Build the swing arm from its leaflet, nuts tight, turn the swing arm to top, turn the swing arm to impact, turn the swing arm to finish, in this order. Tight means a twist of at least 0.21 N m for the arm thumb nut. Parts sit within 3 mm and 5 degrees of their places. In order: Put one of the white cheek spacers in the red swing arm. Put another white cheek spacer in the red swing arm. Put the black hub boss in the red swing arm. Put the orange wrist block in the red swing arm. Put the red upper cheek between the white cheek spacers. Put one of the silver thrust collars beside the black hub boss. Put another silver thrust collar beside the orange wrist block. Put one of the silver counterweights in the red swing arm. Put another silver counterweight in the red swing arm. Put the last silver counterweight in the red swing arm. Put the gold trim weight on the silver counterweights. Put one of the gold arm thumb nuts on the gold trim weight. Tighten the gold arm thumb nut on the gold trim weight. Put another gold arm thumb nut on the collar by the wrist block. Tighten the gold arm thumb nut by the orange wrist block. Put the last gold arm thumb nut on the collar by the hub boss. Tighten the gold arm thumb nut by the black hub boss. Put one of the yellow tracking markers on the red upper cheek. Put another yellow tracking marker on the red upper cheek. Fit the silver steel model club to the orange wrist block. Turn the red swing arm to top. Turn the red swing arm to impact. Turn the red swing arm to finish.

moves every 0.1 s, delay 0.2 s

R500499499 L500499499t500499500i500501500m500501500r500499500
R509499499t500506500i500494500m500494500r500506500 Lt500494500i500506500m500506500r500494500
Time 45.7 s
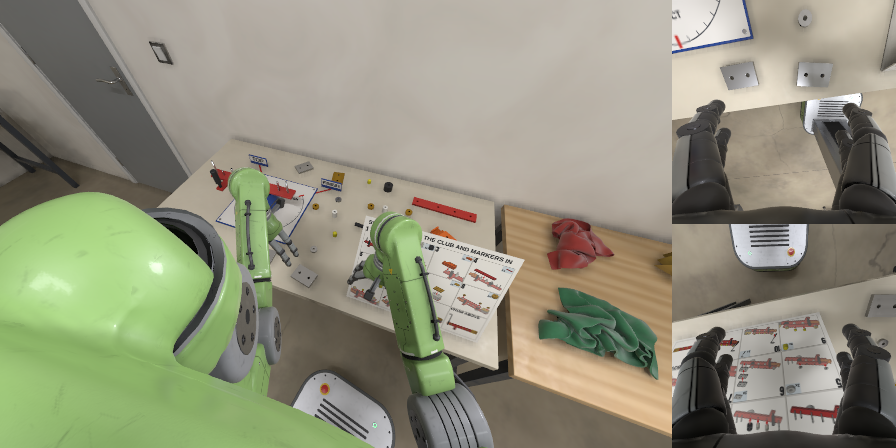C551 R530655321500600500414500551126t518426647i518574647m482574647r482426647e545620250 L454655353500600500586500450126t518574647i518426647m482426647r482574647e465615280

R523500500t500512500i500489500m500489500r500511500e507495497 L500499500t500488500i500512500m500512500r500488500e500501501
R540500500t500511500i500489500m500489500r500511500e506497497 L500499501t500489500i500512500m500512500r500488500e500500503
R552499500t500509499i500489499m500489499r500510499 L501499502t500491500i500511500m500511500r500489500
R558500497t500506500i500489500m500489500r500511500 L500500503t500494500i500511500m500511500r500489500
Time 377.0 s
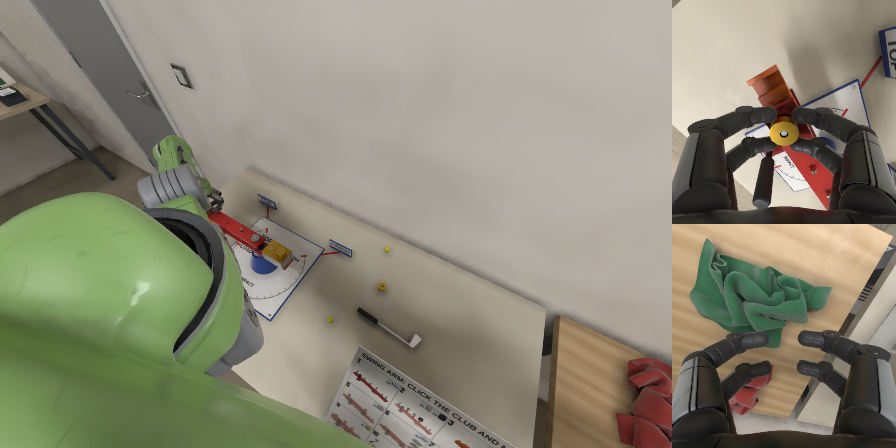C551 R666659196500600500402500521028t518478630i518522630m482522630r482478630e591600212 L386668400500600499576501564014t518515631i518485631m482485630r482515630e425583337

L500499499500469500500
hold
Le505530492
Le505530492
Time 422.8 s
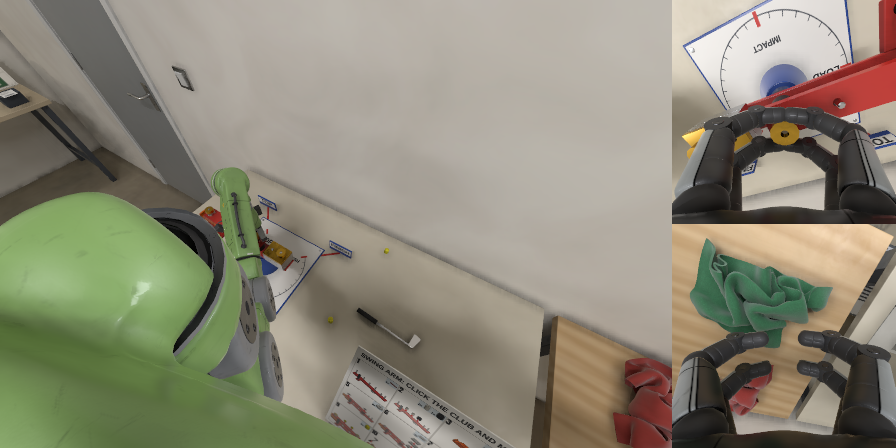C551 R666662197500600500402500521028t518478630i518522630m482522630r482478630e591600213 L434669370500600500459500591000t519506629i518496630m482495630r482505630e457625300

L499500501500554500500
L499500500500534500500
L499500500500513500500
hold
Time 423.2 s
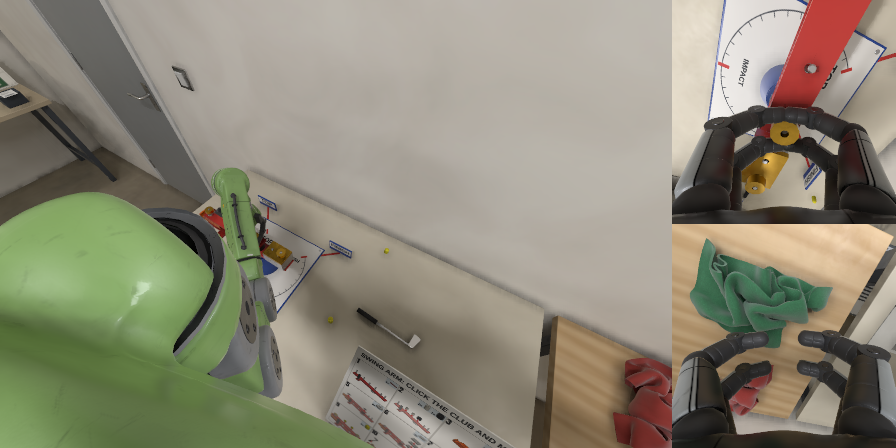C551 R666662197500600500402500521028t518478630i518522630m482522630r482478630e591600213 L434669370500600500528500596000t519506629i518496630m482495630r482505630e457628300

Li500513492m500513492r500486492
L499500500500500500500
Lt500497498i500508495m500508495r500491495
Lt500504500i500497498m500498498r500502498
Lt500509501i500490500m500491500r500509500
Lt500509502i500489501m500489501r500510501
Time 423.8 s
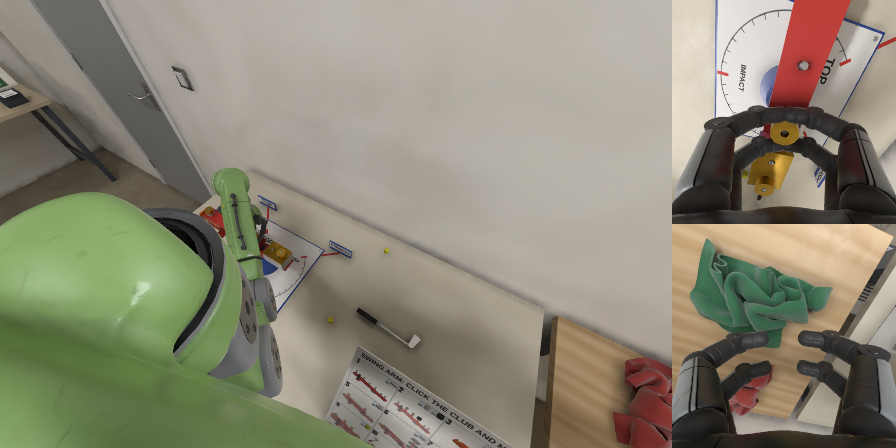C551 R666662197500600500402500521028t518478630i518522630m482522630r482478630e591600213 L434669370500600500530500595000t519507629i518495630m482495630r482506630e457628300

Lt500507501i500490501m500490501r500510501
Lt499502501i500493501m500493502
Lt499500500i500499500m500498501r500501500
L499500499500498500500m500501500
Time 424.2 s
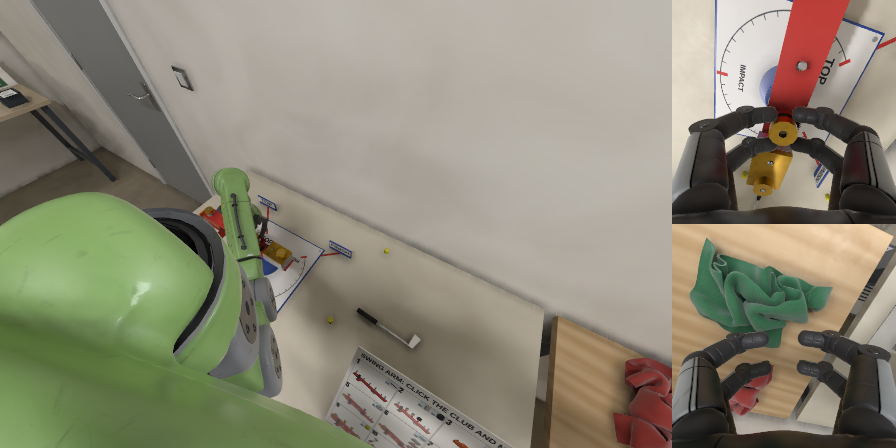C551 R666661197500600500402500521028t518478630i518522630m482522630r482478630e591600213 L434669370499600500530500595016t519516631i518484631m482484630r482516630e457628300

L500500500500492500500i500502500r500498500
L500500500500483500500
L499500499500468500500
L499499499500454500500
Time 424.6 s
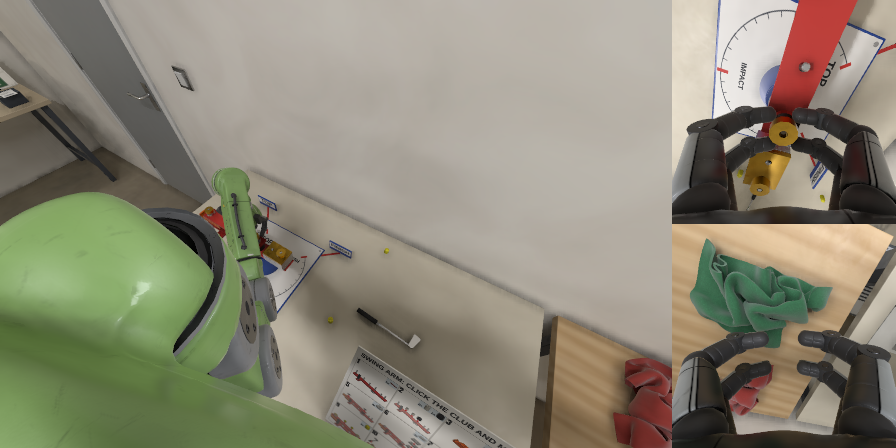C551 R666661197500600500402500521028t518478630i518522630m482522630r482478630e591600213 L434669371499600499519501598015t518515631i518485631m482484631r482515630e457627300

L499499499500446500500
L499499499501445500500
L499500499501445500500
L500500499500445500500
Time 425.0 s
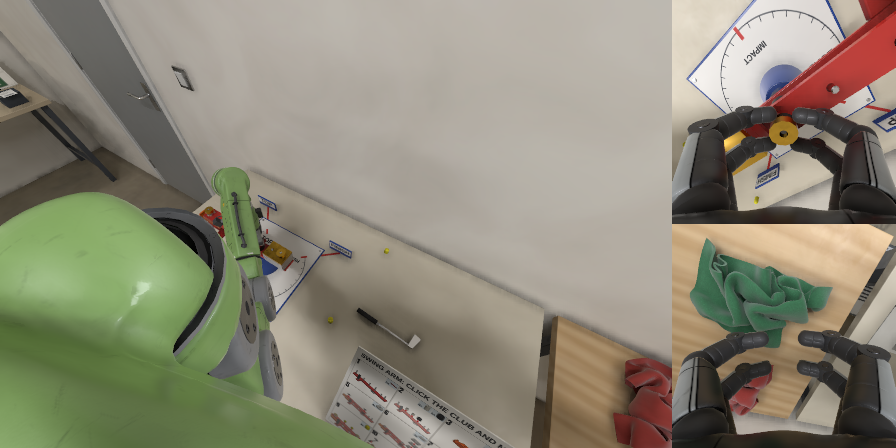C551 R666661197500600500402500521028t518478630i518522630m482522630r482478630e591600213 L434669370500600499450500587015t518515631i518485631m482484630r482515630e457624299

L499500500500445500500
L499499500500445500500
L499500499501445500500
L499500499501445500500e500495498
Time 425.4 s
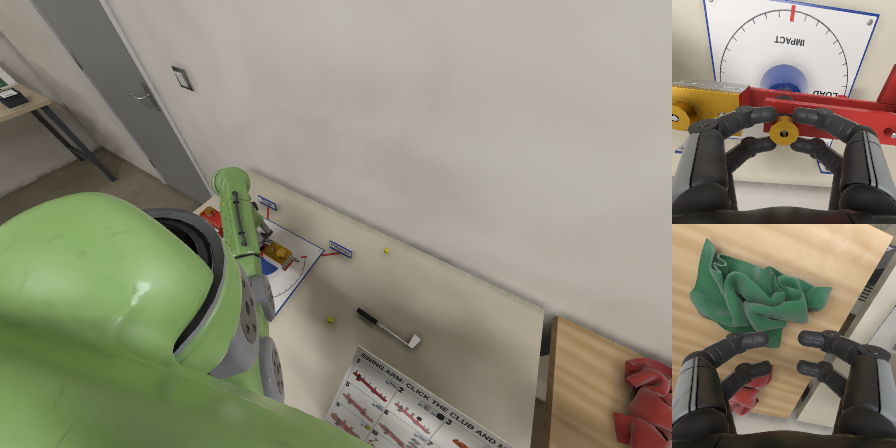C551 R666662197500600500402500521028t518478630i518522630m482522630r482478630e591600213 L434669371500600499404500526015t518515631i518485631m482484630r482515630e457620299

L499499499500445500500
L499499499500445499500
L499500499500445500500
L499500500501445500500
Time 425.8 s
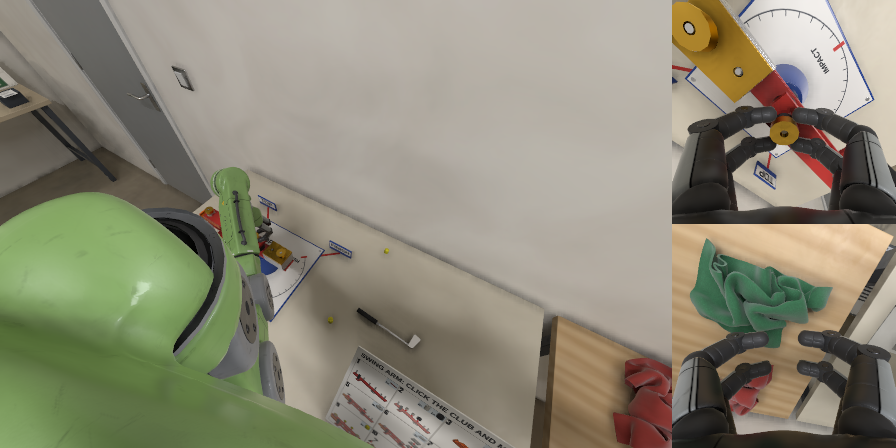C551 R666662197500600500402500521028t518478630i518522630m482522630r482478630e591600213 L434669370500600500413500450015t518515631i518485631m482484630r482515630e457617298

L499500500501445500500
L499499499500446500500
L499499499500445500500e500494500
L500500499500445500500
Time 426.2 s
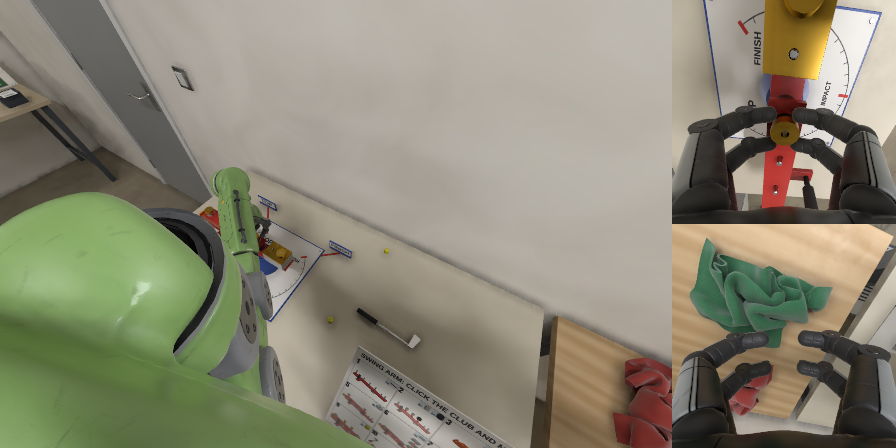C551 R666662197500600500402500521028t518478630i518522630m482522630r482478630e591600213 L434669371500600500473500404015t518515631i518485631m482484630r482515630e457614298

L499500499501445500500
L499500499501445500500
L499499499500445500500
L499500499500445500500e500496501
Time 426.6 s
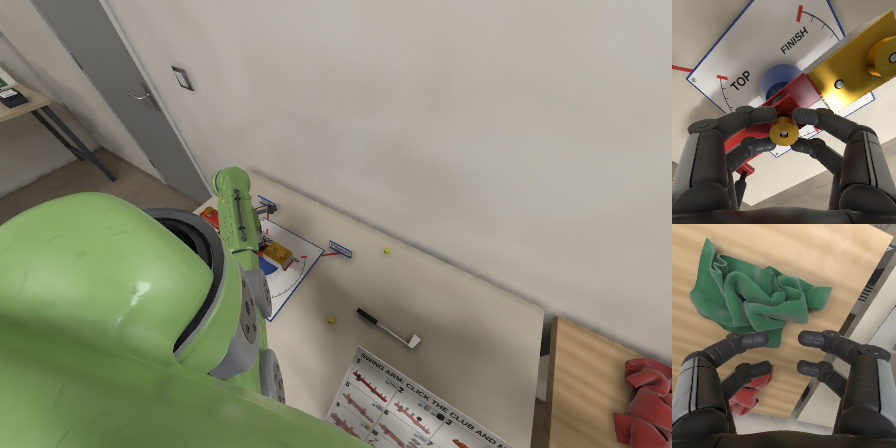C551 R666662197500600500402500521028t518478630i518522630m482522630r482478630e591600213 L434669370499600500540500409015t518515631i518485631m482484630r482515630e458612297

L499499500500445500500e500499500
L499500500501445500500
Re500498500 L499499500501445500500e500501500
L499500499500445500500
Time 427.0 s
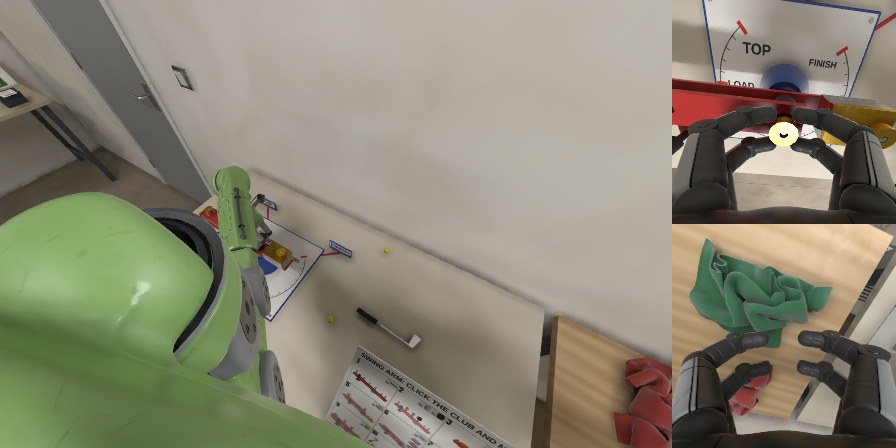C551 R666661197500600500402500521028t518478630i518522630m482522630r482478630e591600213 L434669371499600500596501473015t518515631i518485631m482484630r482515630e458608297

L499499499500445500500
L499499499500449500500
L499500499500467500500
hold
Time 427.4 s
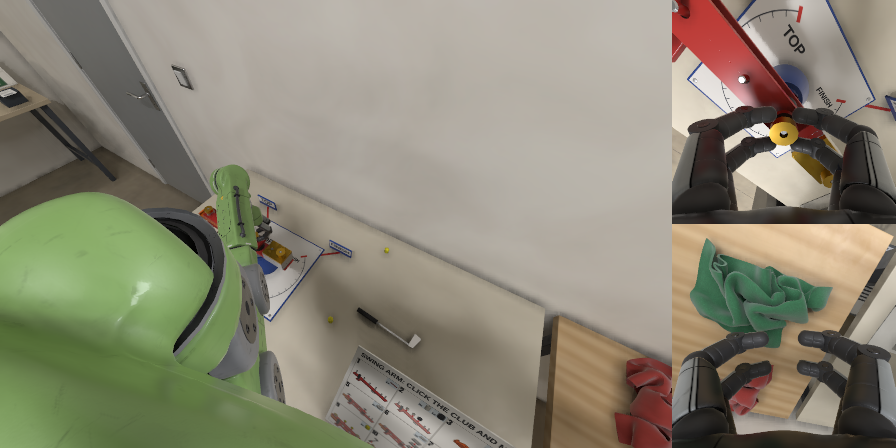C551 R666661197500600500402500521028t518478630i518522630m482522630r482478630e591599213 L434668370500600499588501548015t518515631i518485631m482484630r482515630e457606297

L499500500501498500500
hold
L499500499500500500500
hold
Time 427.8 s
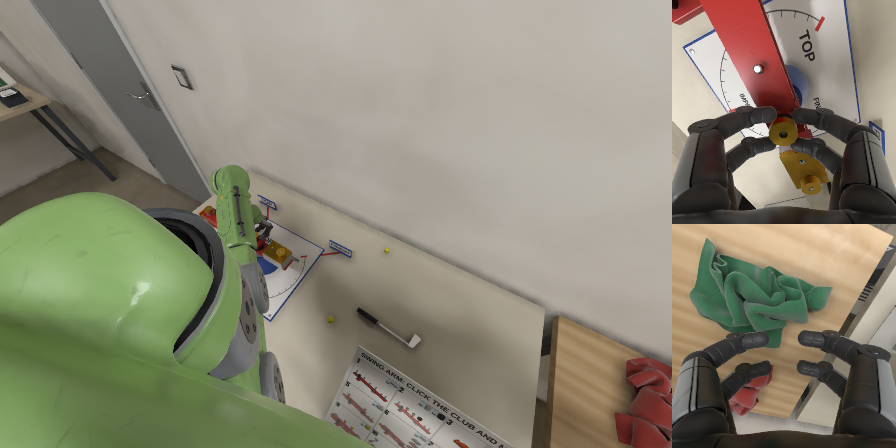C551 R666661197500600500402500521028t518478630i518522630m482522630r482478630e591599213 L434668371499600500582501558015t518515631i518485631m482484630r482515630e457606297

hold
Lt500498500i500503500m500503500r500498500
Lt500495500i500505500m500505500r500495500
Li500505500
Lt500496500i500505500m500505500r500495500
Lt500496500i500505500m500505500r500501500
Li500505500m500505500
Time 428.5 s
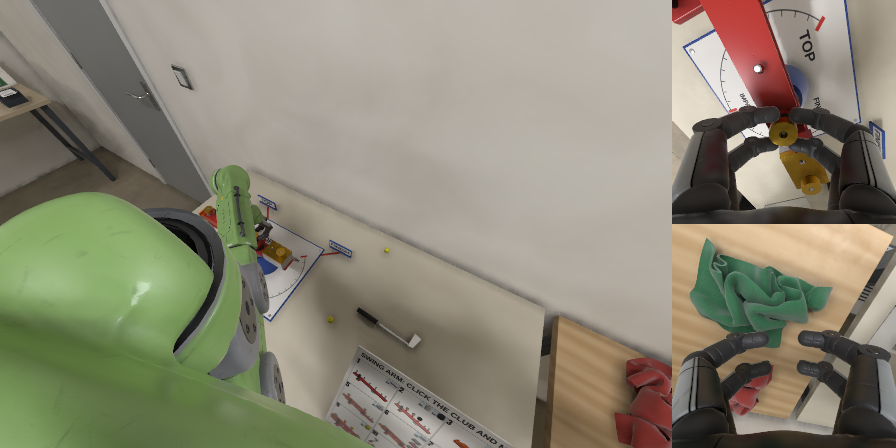C551 R666661197500600500402500521028t518478630i518522630m482522630r482478630e591599213 L434668371499600500582501558006t518511631i518489631m482488631r482512631e457606297

L499500499500501500500t500496500i500506500m500506500
L500500499500508500500t500495499i500505499
L500500500500518500500t500498498i500504497m500505497r500495498
L500500500500534500500t500494495i500510493m500510493r500488495
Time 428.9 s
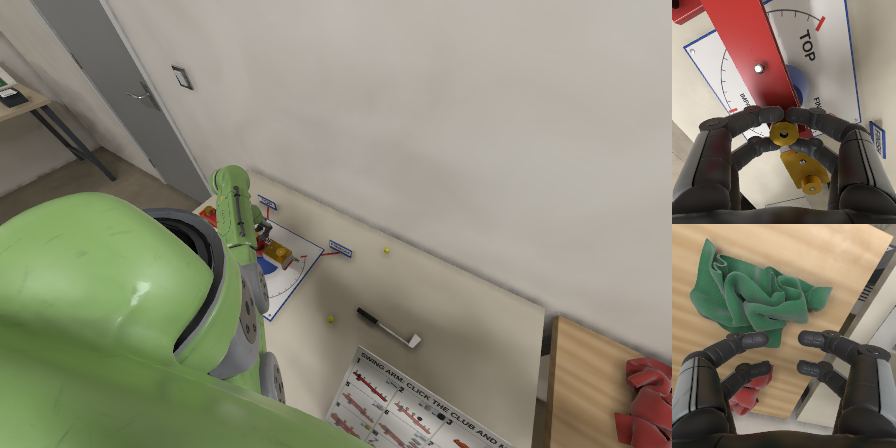C551 R666661197500600500402500521028t518478630i518522630m482522630r482478630e591599213 L434668371499600500583501556000t518508632i518493632m482492632r482513631e458606297

L500500500500548499500t500491493i500515489m500515489r500484491
L500499500500556499500i500515490r500486492
L500498500500558500500
L500498500500559500500t500492495m500513492
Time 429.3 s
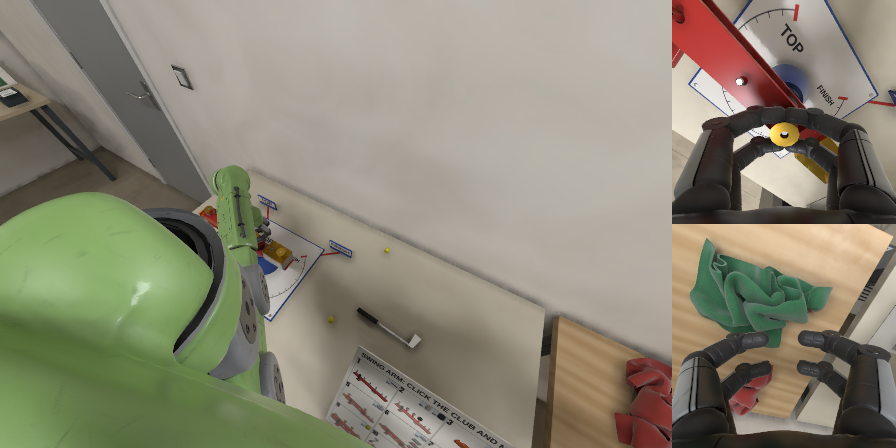C551 R666660197500600500402500521028t518478630i518522630m482522630r482478630e591599213 L434668370500600500599501517000t518506630i518495630m482495630r482507629e458607297

L500498499500558500500
L500499499500558500500
L500499499500558500500
L500499499499559500500
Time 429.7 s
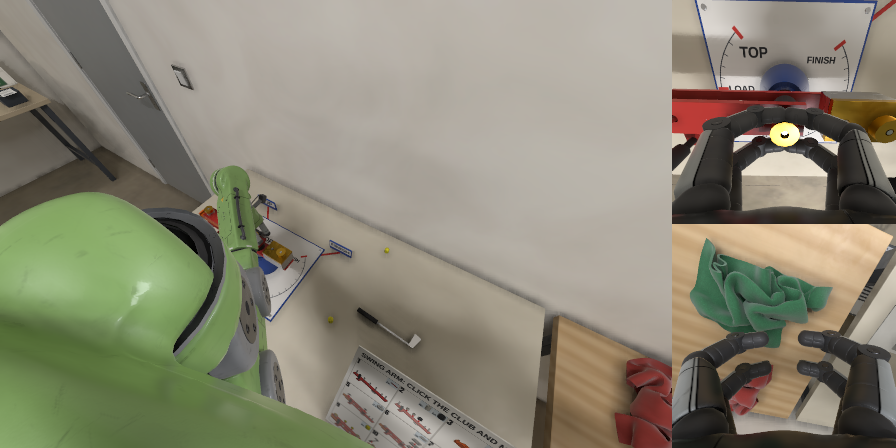C551 R666660197500600500402500521028t518478630i518522630m482522630r482478630e591599213 L434668370499600500572500431000t518506630i518495630m482496630r482507629e458611297

L500499499499559500500
L500499499500558500500
L499499499500555500500
L499499499500543500500
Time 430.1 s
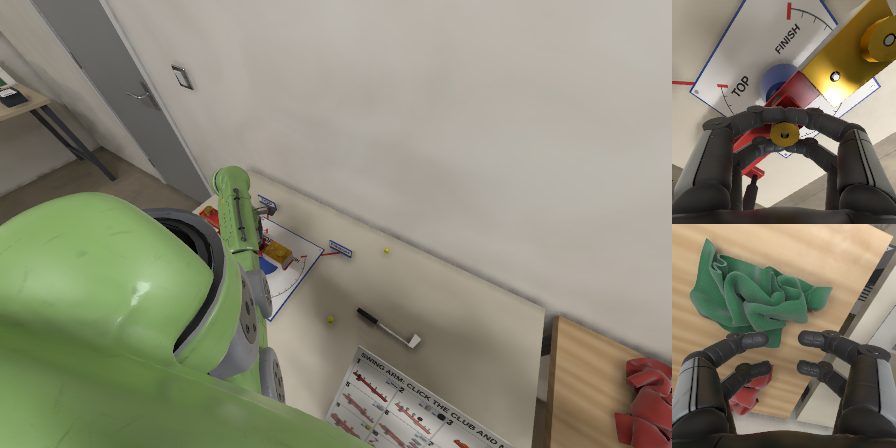C551 R666660197500600500402500521028t518478630i518522630m482522630r482478630e591599213 L434668370500600500498500400000t518506630i518495630m482496630r482507629e458614298

L499499499500529500500
L499499499500521500500
L499499499500519500500t500494497i500511494m500508495r500492496
L499499499500519500500
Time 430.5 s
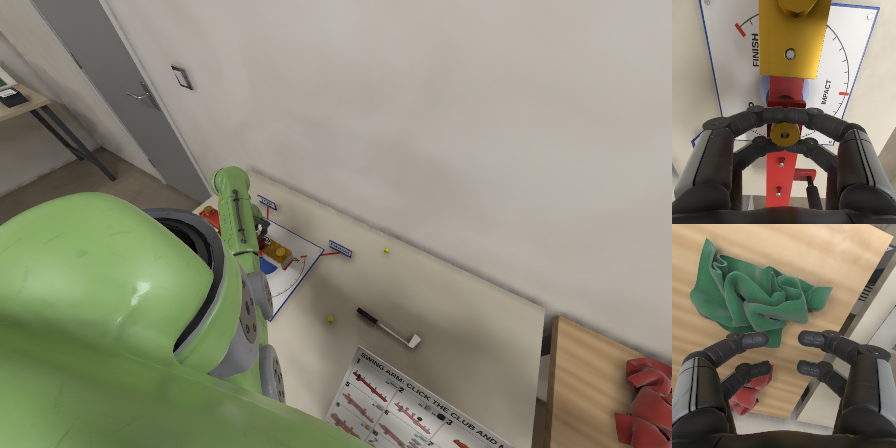C551 R666661197500600500402500521028t518478630i518522630m482522630r482478630e591599213 L434669370500600500448500414000t518506630i518495630m482496630r482507629e457616298

L499499499500519500500
L499499499500519500500m500509494
L499499499500519500500
L499499499500519500500
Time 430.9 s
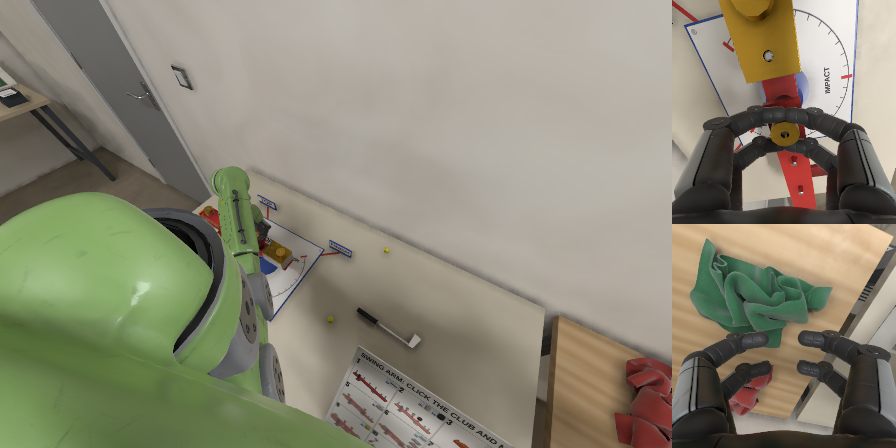C551 R666661197500600500402500521028t518478630i518522630m482522630r482478630e591599213 L434668370500600500427500432000t518506630i518495631m482496630r482507629e457617298

L499499499500519500500
L499499499500519500500
L499499499500522500500
L499499499500535500500
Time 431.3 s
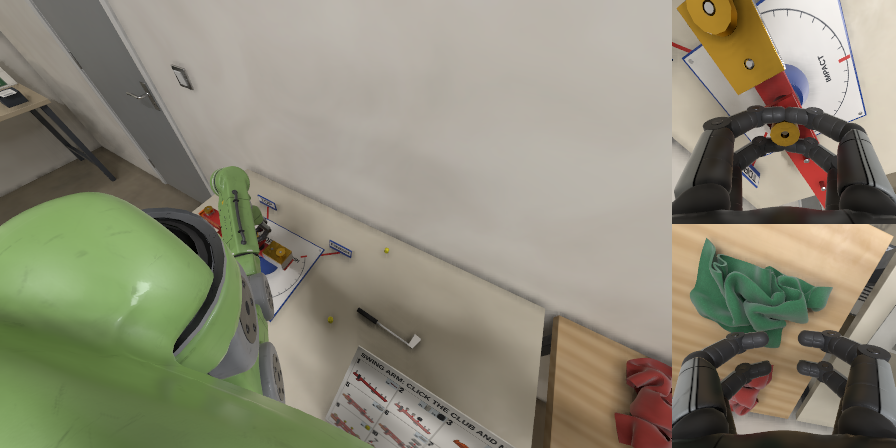C551 R666661197500600500402500521028t518478630i518522630m482522630r482478630e591599212 L434668370500600500411500454000t518506630i518495631m482496630r482507629e457618298

L498499500500546500500
L498499500500541500500t500493496i500512493m500510494r500491495
L499499500500528500500t500492495i500513492m500511493r500490494
L499499500500521500500t500491494i500515491m500513492r500488493
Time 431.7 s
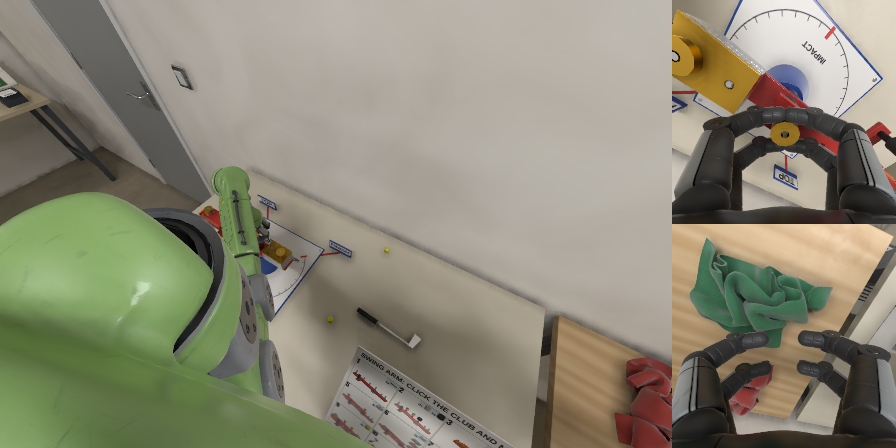C551 R666661197500600500402500521028t518478630i518522630m482522630r482478630e591599213 L434668370500600499400500507000t518506630i518495631m482496630r482507629e457620299

L499499500500519500500i500515490m500513491
L498499500500519500500
L498499500500519500500m500513491r500487492
L499499500500519499500
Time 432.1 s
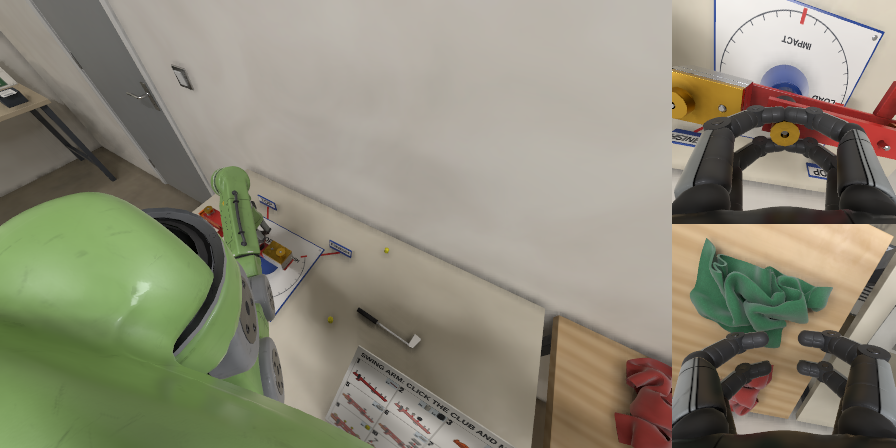C551 R666661197500600500402500521028t518478630i518522630m482522630r482478630e591599213 L434668370499600499407500538000t519505631i518495631m482496630r482507629e457621299

L499499500500519499500
L499499500501519500500
L499499500501519500500
L499499500500519500500
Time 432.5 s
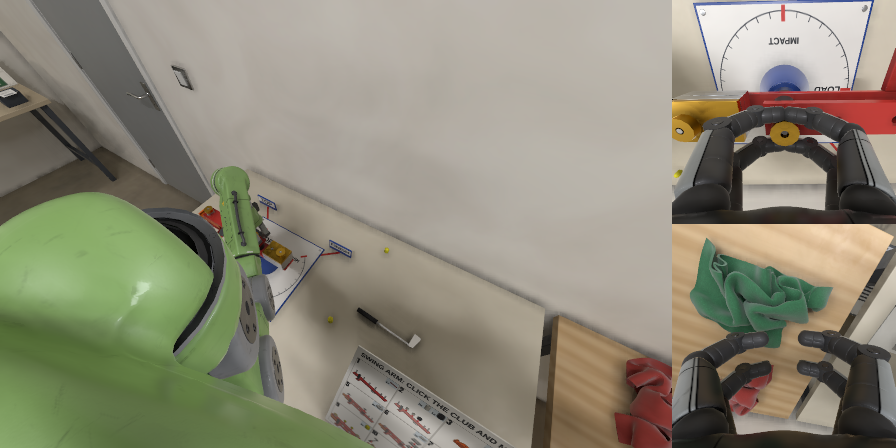C551 R666661197500600500402500521028t518478630i518522630m482522630r482478630e591599213 L434668370500600499419500559000t519505631i518495631m482496630r482507629e457622299

L499499500500522500500
L499499500500535500500
L499499500500548499500
L499499500500556499500
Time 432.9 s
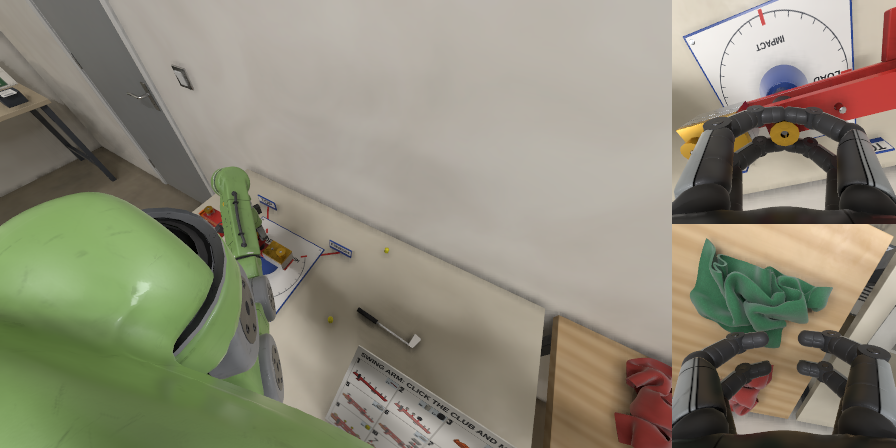C551 R666661197500600500402500521028t518478630i518522630m482522630r482478630e591599213 L434668370499600500439500579000t519505631i518495631m482496630r482507629e457623299

L499500500500554500500
L499499500500536500500
hold
hold
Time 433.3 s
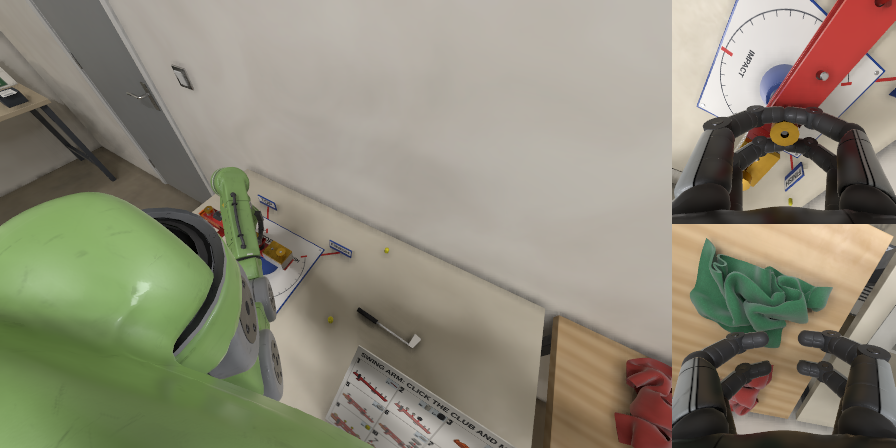C551 R666661197500600500402500521028t518478630i518522630m482522630r482478630e591599213 L434669370499600500514500599000t519505630i518495631m482496630r482507629e457626300

hold
Lt500492494i500513491m500511492r500489493
Lt500499497i500504495m500503496r500497497
Lt500507500i500494499m500492500r500505500
Lt500509501i500490500m500489501r500508501
L499499500500500500500t499510502i500490501m500489501r500509502
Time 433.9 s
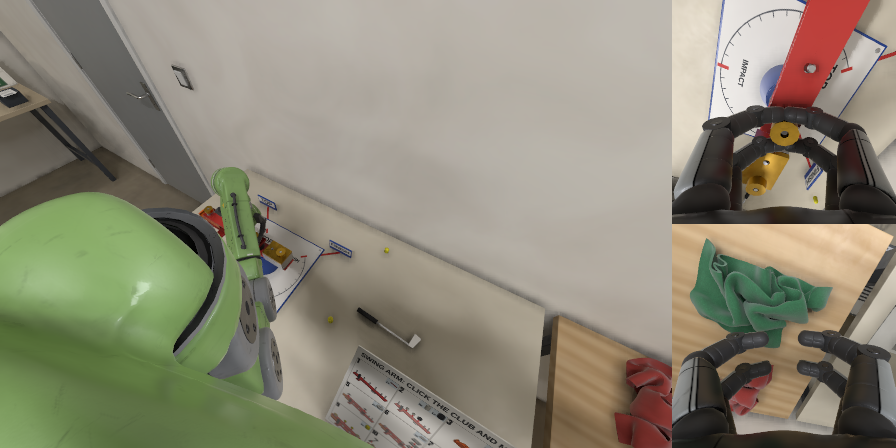C551 R666661197500600500402500521028t518478630i518522630m482522630r482478630e591599213 L434669370500600500519500598000t519507630i518493630m482494630r482508629e457626300

Lt499506500i500492500m500491500r500507501
Lt500502500i500497500m500494500r500503501
Lt500499499i500501500m500499500r500499500
L500500499500496500500m500502500r500499500
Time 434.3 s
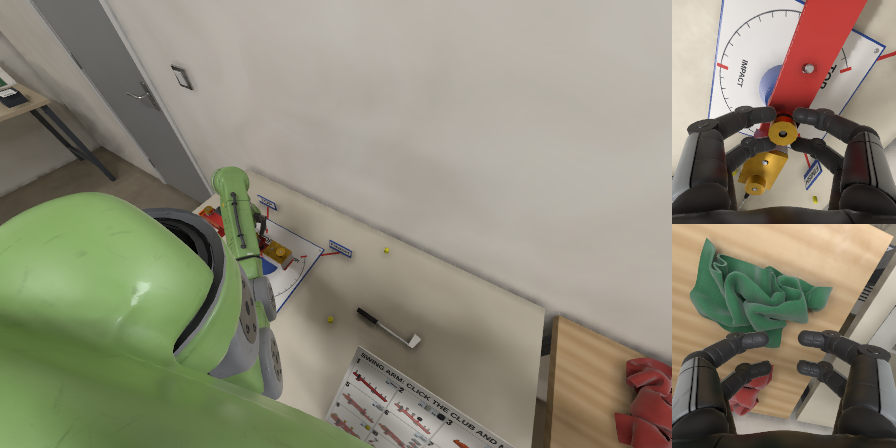C551 R666661197500600500402500521028t518478630i518522630m482522630r482478630e591599213 L434668371500600500519500598017t518516631i518483631m482483630r482516631e457626300

L500500499500488500500t500499500
L499500499500475500500
L499500499500460500500
L499500500500450500500
